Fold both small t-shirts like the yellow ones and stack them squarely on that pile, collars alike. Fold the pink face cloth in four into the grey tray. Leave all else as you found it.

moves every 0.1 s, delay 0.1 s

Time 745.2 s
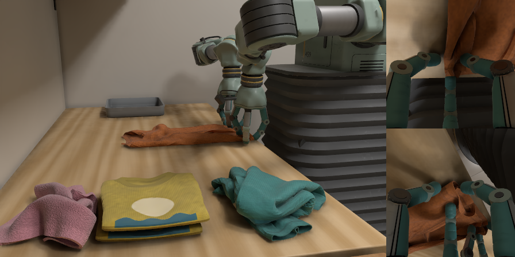C513 R531564533502599488563489423031t500476647i521512647m480512647e514510608 L538565499498599512430490570031t500524647i520488646m480488647e535489424

Rt500522489i473485483m527484483 L501501501t500477488i472516482m528516482
R501500500t500511495i486492492m514492492 Lt500488495i486508492m515509492
R502500500t500504500i495498499m506497498 L501500500t500496500i494502498m505502498
R502501500t500500501i499500501m502499500 L501501500t500500501i498500500m501500500
Rt500499501i501501501m500500501 Lt500501501i500499501m499499501
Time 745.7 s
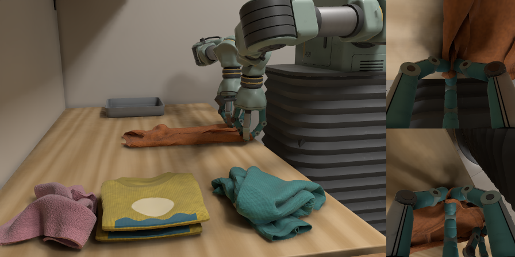C513 R531565533502599488563490423004t500488643i508504642m491504642e514510608 L538565499498599512430490570003t500511642i508496641m493496641e534490424

Rt500499502i502502502m499501502 L501502500t500502502i501499502m498498502
Rt500498502i503502502m498502502 Lt500503502i503498503m497498503
Ri503502502m497502502 L501502500i504498503m497498503
L501501500t500504502m497498502
R500500499t500499501i502502502m498501502 Lm497498502
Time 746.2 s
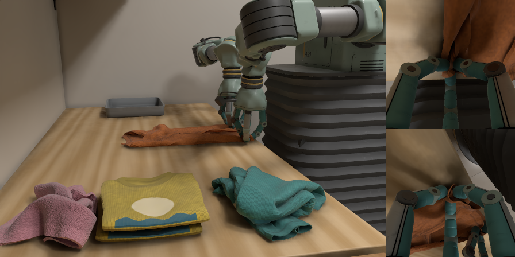C513 R532565533502599488563490423011t500486645i512506644m489506644e514510608 L538566499498599512430490570006t500512644i509495643m490494644e534490424

Rm498501502 Lt500504502i505497503m496498502
Rt500499501
R501500500 L501501500m496498502
Lt500503502
Rt500499500i501500500m497502501 Lt500504502i505497503m496498502
Rt500497501i502501501m495503502 L501500499t500504502i506496503m495497502
Rt500496501i503502501m494503502 Lt500505502i507496503
Rt500495501m494503502 L501501499t500505502i507496503m495497502
Rt500495501i502501500m495503502 Lt500505502i507496503m496497502
Rt500498501i499499500m498501501 Lt500502501i505497503m498498501
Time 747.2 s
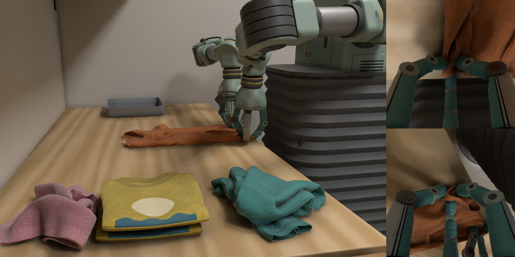C513 R532565533502599488563489423018t500483646i516509647m486508646e514510608 L538565499498599512430490570015t500517646i512494644m486492645e535490424

Rt500505498i492495496m506497497 L501501500t500494498i495503498m508504497
Rt500513495i483490491m515492492 Lt500485493i485508491m518510490
Rt500519490i477487484m522487485 Lt500480489i478512485m524514484
Rt500514493i484490489m517490489 Lt500486493i484509490m516509489
Rt500509495i488494493m512493493 Lt500491496i488506494m511507493
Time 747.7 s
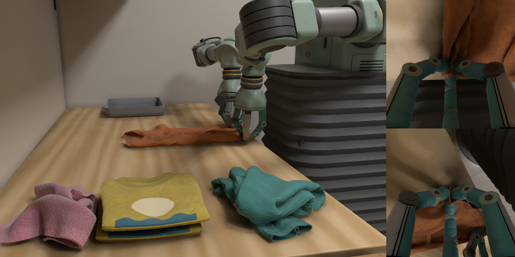C513 R531565533502599488563489423003t500490644i508504643m491505643e514511608 L538566499498599512429490570002t500511643i507496642m493496643e534490424

R501500500t500506497i492496496m508496496 Lt500493497i491505496m508505495
Rt500503499i495497498m506497498 L501500499t500495498i494503497m506503497
Rt500502500i497499499m503499499 Lt500497499i497501499m503502499
R501500499t500501500i499500500m502500500 L501501500t500499500i499500500m501500500
Rt500503499i497499499m504498499 Lt500497499i497501499m503502499
Rt500509495i489494493m512494493 Lt500490496i489506494m511507493
Rt500515491i481489487m519489487 Lt500484491i482510487m519511486
R501500500t500515492i482490488m518490488 L501500500m518511487
Rt500517490i479489485m521489485 Lt500483490i479512485m521512484
Rt500520488i476487481m524487482 Lt500480488i476514481m524514481
R501500500t500520487i475486480m525486480 L501501499t500480487m524514480
Rt500520487 Li475514480
Lt500480487
hold
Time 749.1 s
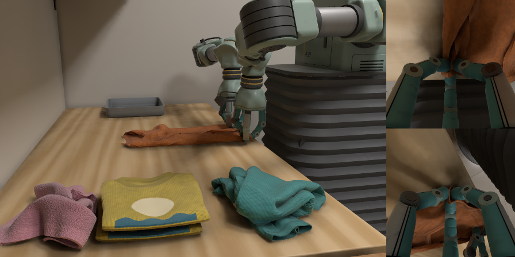C513 R531566533502599488563489423003t500490644i508504643m491505643e514511608 L538566499498599512430490570001t500510644i507496643m493496643e535490424

R501501500 L501500500
hold
R501500500
Rt500520487 L501501500
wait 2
R501496500 L501496499
R501491501 L501492498
R501487501500499500500 L501487498
R501484501 L500484498
R501482501 L500482499
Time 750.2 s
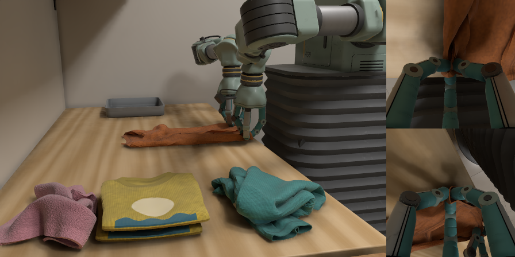C513 R531563533502599488564489424003t500490644i508504643m492505643e514509608 L538563499498599512429490570001t500510644i507496643m493496643e535489424

R500481501 L500481499
R500479500 L500479499500501499500
R500478500500500499500m525486480 L500478499
R500476499 L500476499
R500474500501500499500 L500475499500500499500
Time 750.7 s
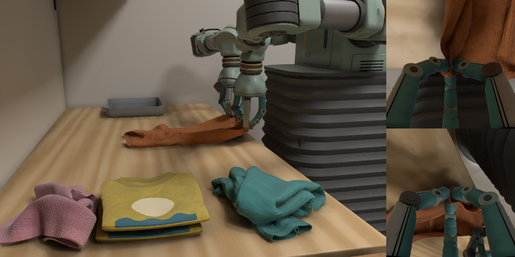C513 R531555533503599488564489424003t500490644i508504643m492504643e512502608 L538555498499599512430491571001t500510644i507496643m493496643e535483423

R500473500501500498500 L500473499500500498500
R500472500 L499472499
R500472499500500498500e499481499 L499472499501500498500
R499472499 L499472499
R499472500500500498500 L500473499501500498500
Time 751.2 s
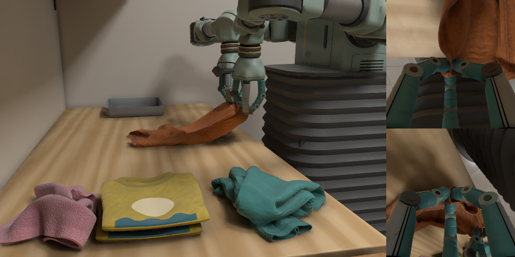C513 R531543533505599489564488424003t500490644i508504643m492504643e511490607 L537543498501599513430492571001t500510644i507496643m493496643e537474421

R500473500 L500473500
R500474500501500498500 L500475500500500498500
R500476499 L499475500
R500478499 L499478500
R500479499500499499500 L499479500500500499500
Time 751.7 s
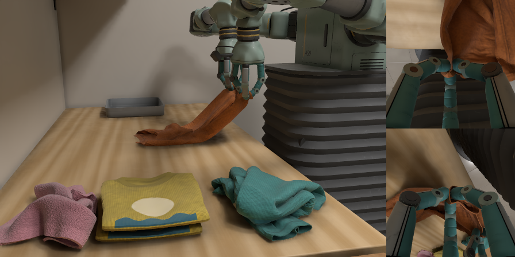C513 R530534533507599489563487424003t500490644i508504643m492504643e511482607 L536534498503599513430493571001t500510644i507496643m493496643e538469421

R500481500 L500481500
R500482500500500499500 L501482500500500499500
R500484500500500499500 L501483500
R500485499 L500485500501500499500
hold
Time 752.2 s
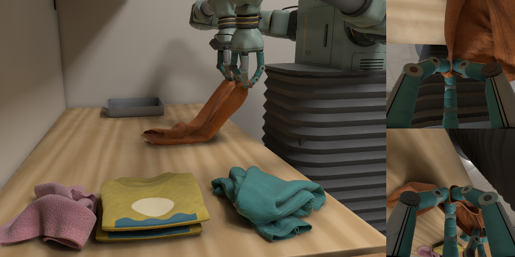C513 R530526533509599489564486424003t500490644i508504643m492504643e511476607 L536526498504599513429494571001t500510644i507496643m493496643e540464421

R501494500
hold
L501498500
R501499500
hold
hold
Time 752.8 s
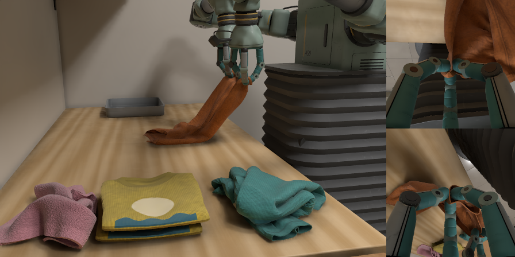C513 R530524533509599489564486424003t500490644i508504643m492504643e512474608 L536525498505599514429494571001t500510644i507496643m493496643e540463420

R497499499 L497499499
R493499498 L493499498
R490499497501500499500 L490499498
R489499496 L489499497
R488499496 L488499497
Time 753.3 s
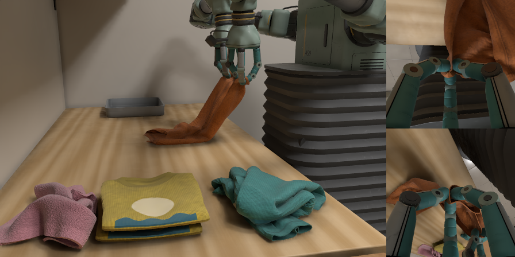C513 R527525532510599490564486424003t500490644i508504643m492504643e512474607 L533525497505599514429494571001t500510644i507496643m493496643e540463420

R487499496e498509497 L487499497
R486499496500501500500e498509496 L486499497499500499500
R486499496e498509497 L486499498
R485499496e499503497 L484498498500501499500
R484499496500500499500e498505495 L484499497
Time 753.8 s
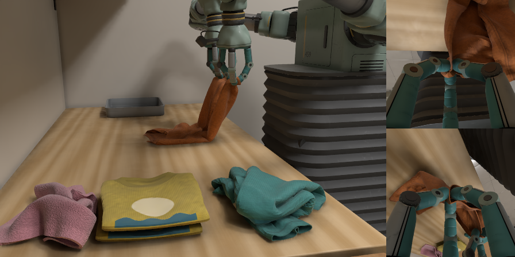C513 R521525531510599490563486424003t500490644i508504643m492504643e511476606 L527525496506599513429495571001t500510644i507496643m493496643e540463420

R482500496e498505495 L482500496500500499500
R481501496500500498500 L482501496500500498500
R480504496500500498500 L481504496
R479505496501500497500 L480505496501500498500
R479506496 L479505496501500498500
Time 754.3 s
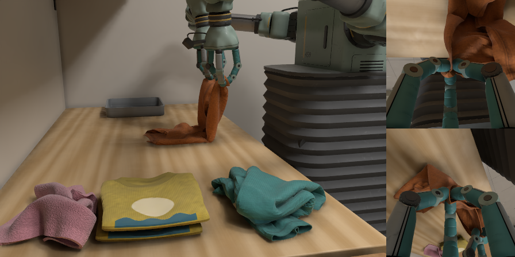C513 R513526529513599490563484424003t500490644i508504643m492504643e510478604 L519525495509599513430497571001t500510644i507496643m493496643e540464421

R479506495501500498500 L478506495501500497500
R478506495500500498500 L478506495
R478507495500500497500 L478507495500500498500
R478508496500500497500 L478508496500500498500
R478509496501500497500 L478509496500500497500
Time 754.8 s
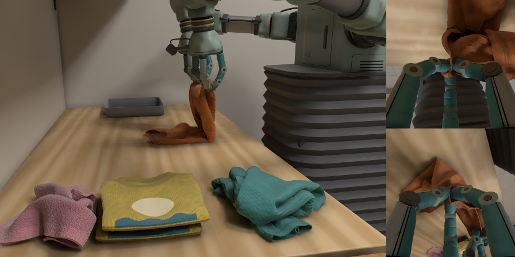C513 R503529528517598491562482424003t500490644i508504643m492504643e509481601 L509528493512598514430499571001t500510644i507496643m493496643e538466424

R478509496 L479509496501500497500
R479509496501500498500 L479509496501500497500
R480510496500500498500 L480510495
R481510496500500497500 L481511496500501498500
R482510496 L483510496500500498500
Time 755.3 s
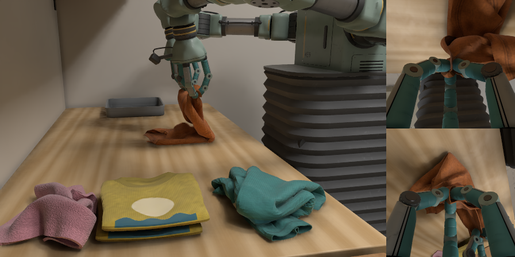C513 R494533526521597492561480424003t500490644i508504643m492504643e507485596 L500533491517597515430501571001t500510644i507496643m493496643e535469428

R484510496500500498500 L484510497500500498500
R485510497501500498500 L485510497501500498500
R486510497 L486510497501500498500
R487510498501500498500 L487510497501500498500
R488510497 L488510497500500498500
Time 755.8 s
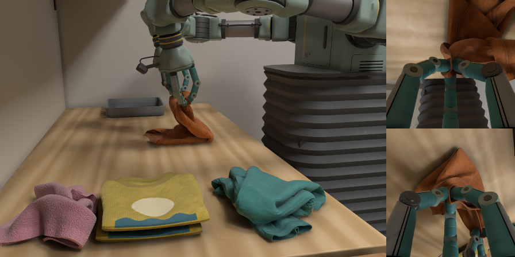C513 R487538525525597493561479423003t500490644i508504643m492504643e506488591 L493538490521597516430503571001t500510644i507496643m493496643e532473432

R489510498500499498500 L490510498
R490509498 L491509498500500499500
R491508498500500499500 L491509498500500499500
R492508498500500499500 L491508498501500499500
R492508498 L492508498500500498500
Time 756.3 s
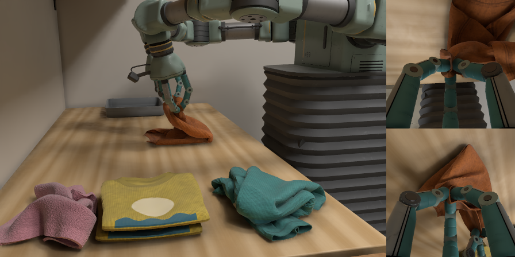C513 R482543524527596493561477424003t500490644i508504643m492504643e506491587 L488542489523596516430505571001t500510644i507496643m493496643e530476436

R493508499501500499500 L493507499
R496505499 L496505499500501499500
hold
R500499500500500500500
hold
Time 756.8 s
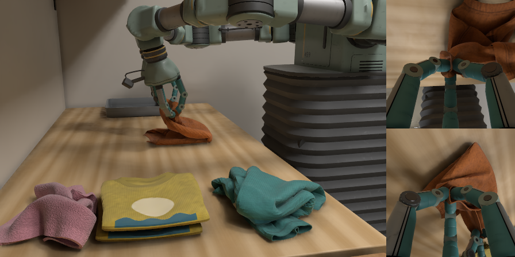C513 R479546524529596494560477424002t500490644i508504643m492504643e505493584 L486545489525596516431506572001t500510644i507496643m493496643e529478439

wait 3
R498499499 L498500499
R495500498500500499500 L495501499500499499500
R492501497 L492502498
R490503496500500498500 L491503498501500498500
R489504496500500498500 L490504498501500498500
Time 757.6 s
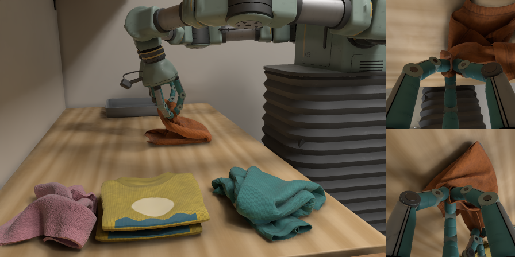C513 R478546523530595494560476424002t500490644i508504643m492504643e505493581 L484546489525595516430506572001t500510644i507496643m493496643e528479441

R488505496500500498500 L489506498501500498500
R488506496500500498500 L489507498500500498500
R488507496500500498500 L489508497500500498500
R488508497 L489509497500500498500
R489509497500499499500 L490510497
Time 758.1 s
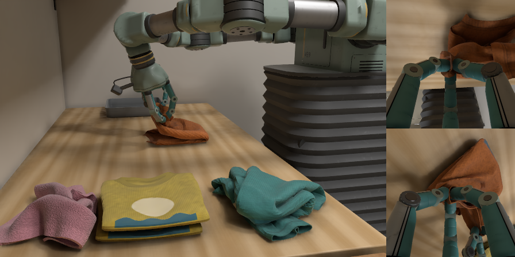C513 R472549521533594493559474424002t500490644i508504643m492504643e505494573 L479549488529594517431508572001t500510644i507496643m493496643e526482448

R490510498 L491511498
R493510498 L493511499500500500500
R494510499 L495510499
R495509499 L497509499
R497509499 L498508499
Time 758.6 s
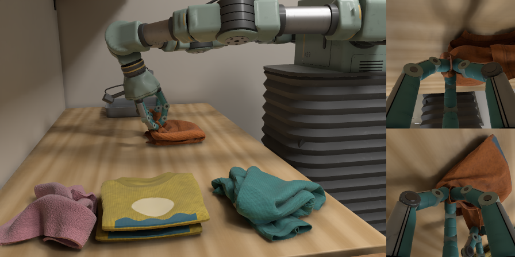C513 R467553520534594494560473424002t500490644i508504643m492504643e506496565 L474553487530594517431509572001t500510644i507496643m493496643e524487458

R498508500 L499507499
L501505499
hold
hold
hold
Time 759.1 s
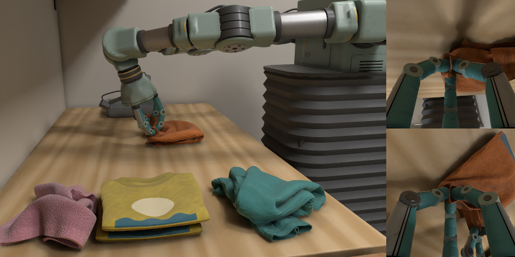C513 R465557520534594494560473424002t500490644i508504643m492504643e506498560 L472557487530594517431509572001t500510644i507496643m493496643e524491464

hold
R503499501
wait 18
R506495501 L507496500
R509493501 L510493501
R511490502 L513490501
R512490503500501501500 L514489501500500501500
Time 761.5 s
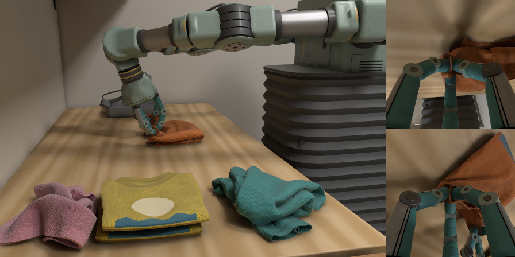C513 R466556520534594494560473424002t500490644i507504643m492504643e506498563 L473556487530594517431509572001t500510644i507496643m493496643e524490461

R513489503 L514489501
R513489503 L513488502
R513489503500500501500 L514489502500500501500
R514489503 L514488502
R515488503500500501500 L515487502500500502500
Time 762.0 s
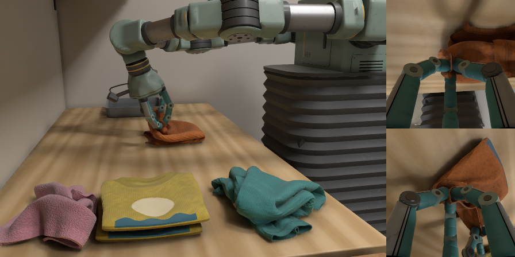C513 R471552521533594493559474424002t500490644i507504643m492504643e505497571 L477552487529594517431508572001t500510644i507496643m493496643e525484451

R516487503500500501500 L516487502
R516487503 L516487503
R517487504500500501500 L517486503501500501500
R518487504500500501500 L518486504
R519486504500500502500 L519486503500500502500
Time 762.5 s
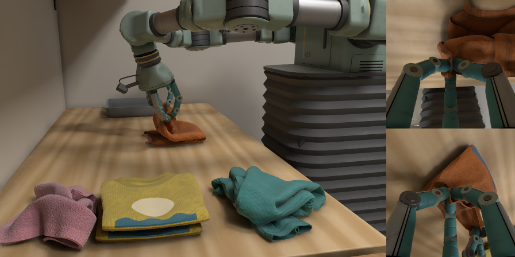C513 R477548522531595494560475424002t500490644i507504643m492504643e505494579 L483547488527595517431507572001t500510644i507496643m493496643e527480442

R520486504 L519485503
R520485504499500502500 L520484503500500502500
R521484504 L521484503500500502500
R521483504499501502500 L522483504
R522482504 L522482504499500502500
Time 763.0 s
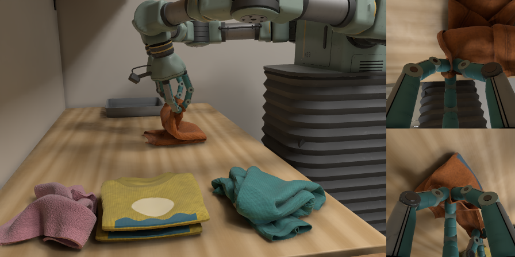C513 R485542524528596493560476424002t500490644i507504643m492504643e506490589 L491541490524596517430505572001t500510644i507496643m493496643e531475433

R523482505500500502500 L523482505
R523482505500500502500 L523482504499499502500
R523484504500500502500 L523483504500500502500
R523485504500500502500 L523485504500500502500
R523488504 L523488504500500502500
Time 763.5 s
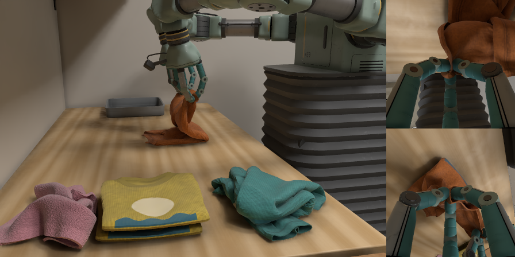C513 R493535525525596492561478424002t500490644i507504643m492504643e507486594 L500534491521596516430504571001t500510644i507496643m493496643e534471429

R523491504499500502500 L523491505
R522494504e502501509 L523494504500500502500
R522499504e502505509 L522499505
R520504504e501508505 L520504504
R513507503501500499500 L514508503500500499500
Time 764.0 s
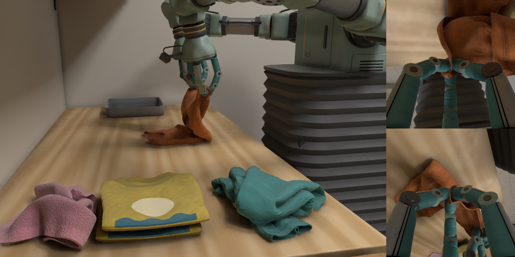C513 R502532527523597492561479424002t500490644i507504643m492504643e508484599 L509531493518597516430501571001t500510644i507496643m493496643e537469425

R506508501501500498500 L507509501500500497500
R500508500501500497500 L500508500501500496500
R496508499500500496500 L496508499501500496500
R493508498500500496500 L494507498501500497500
R491507498500499497500 L492507498500500497500
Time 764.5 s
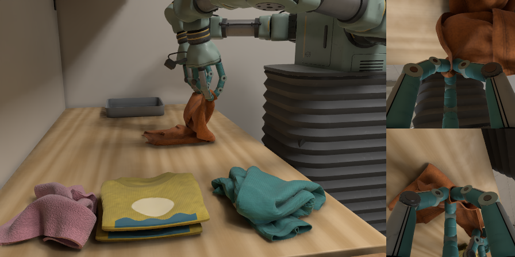C513 R505536527526596492560478423002t500490644i507504643m492504643e508487599 L511535493522596517430504571001t500510644i507496643m493496643e536471424

R489507498501499498500 L489507497500500498500
R487506498501500498500 L487507497500500498500
R484506497501500498500 L484506497501500498500
R482506496500500498500 L482506497501500498500
R480506495500500498500 L480506496501501498500
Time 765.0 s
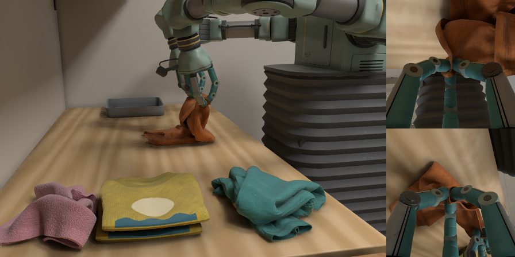C513 R500539526530595493560476424002t500490644i508504643m492504643e507489596 L506538492525595517430506571001t500510644i507496643m493496643e534474427

R479506496500500498500 L480506495500500498500
R485503497 L485503497
L492501498
hold
hold
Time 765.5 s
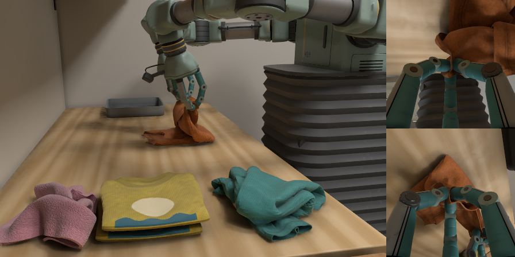C513 R492542525533594493559474424002t500490644i508504643m492504643e506491591 L499541491528594518430508571001t500510644i507496643m493496643e532475431

hold
R501499500
hold
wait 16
R496499499501500499500 L497499499501501499500
R491499498501500498500 L492500498501501498500
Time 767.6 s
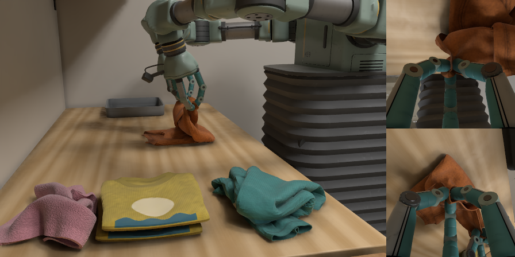C513 R492542525532594493559474424002t500490644i508504643m492504643e506491591 L499541491528594517430507571001t500510644i507496643m493496643e532475431

R486500497501500497500 L487501497501501497500
R484501497500500497500 L485502497500500496500
R483503497500500496500 L484503497500500496500
R483504497501499496500 L484505497501500496500
R482506497501499496500 L483507496501501496500
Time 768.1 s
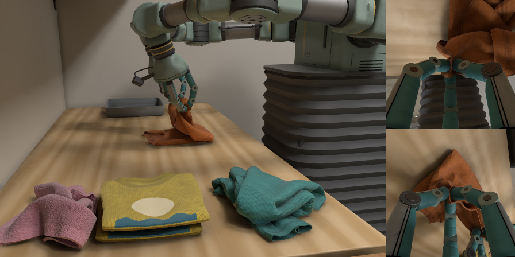C513 R486543524537593494558472424002t500490644i508504643m492504643e505491586 L493542490533593518431510572001t500510644i507496643m493496643e530476436

R483507497501499496500 L484509496501501495500
R484509497501500496500 L485511496501501495500
R486511498501500495500 L487512497501500496500
R488513498501500496500 L489514498500500497500
R491514498501500496500 L491515498500500497500
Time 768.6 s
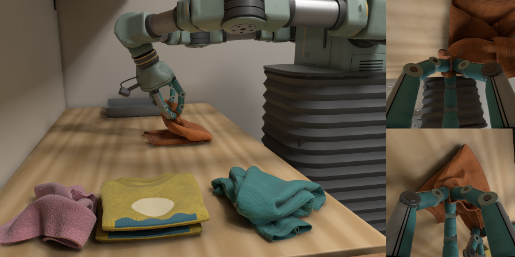C513 R479547523544590496557469424002t500490644i508504643m492504643e505492575 L485546489539590519433514573001t500510644i507496643m493496643e526480447

R493515498 L493516498500500497500
R494515499501500498500 L495515499501500497500
R496515499500500498500 L497515499
R498513499 L499512499500500498500
R500508500500500499500 L501508499
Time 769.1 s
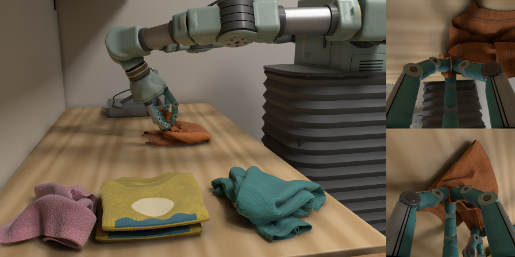C513 R475553522548588496555467423002t500490644i508504643m492504643e506496565 L482553488543588520434516573001t500510644i507496643m493496643e524488457

L502503500
hold
R503499500
hold
hold
hold
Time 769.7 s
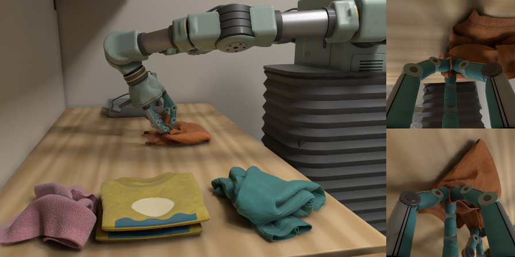C513 R475555522548588497555467423002t500490644i508504643m492504643e506498562 L481555488544588519434517573001t500510644i507496643m493496643e524491462

hold
R503498501
R504498501
hold
R503498501
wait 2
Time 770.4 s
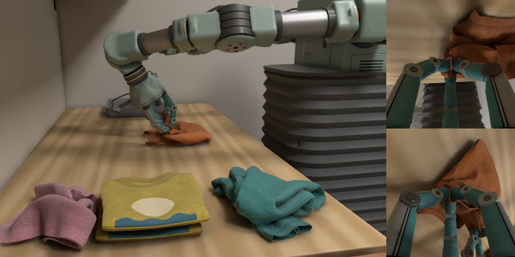C513 R475555522548588496555467423002t500490644i508504643m492504643e506498563 L481555488544588519434517573001t500510644i507496643m493496643e524491462

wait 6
L505499500
Rt500519488i476487481m524487482 Lt500481488i477513481m523514481
Rt500512494i485492490m515492491 L505499500t500488494i485508491m514509491
R502499501t500497500i501501500m499501500 L505499500t500503500i502499500m498499500
Rt500491502i509506503m492505503 Lt500509502i510494503m490495503
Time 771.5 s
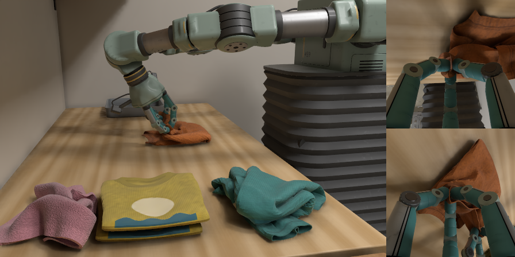C513 R475555522548588496555467423003t500490645i508504644m492504643e506498563 L481555488544588519434517573002t500510644i507496643m493496643e524491461

Rt500490502i510507503m490506503 L505499500t500510502i511493503m489494503
Rt500492502i509506503m491506503 L505499499i509494503
Rt500497501i504502501m496503502 Lt500503501i504498501m496498501
Li500500501
Rt500498500i502501500m498501500 Lt500502500i502499500m498499500
